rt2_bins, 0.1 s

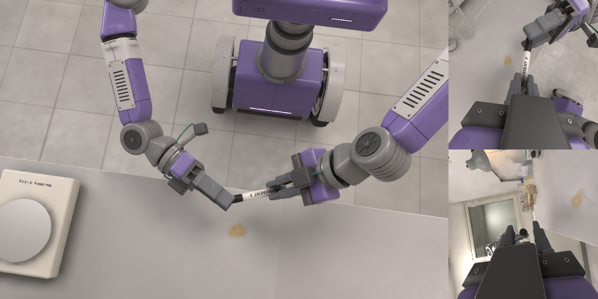R 648 -135 131, 49 87 -1, 1 -1 -100, 40. L 613 -38 141, 22 -60 -76, -94 -34 0, 15. Camera 732 -129 850, -26 -3 -97, -14 99 0

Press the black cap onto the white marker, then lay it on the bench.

0 128 128 128 128 127 128 140 128 128 128 128 128 128 255
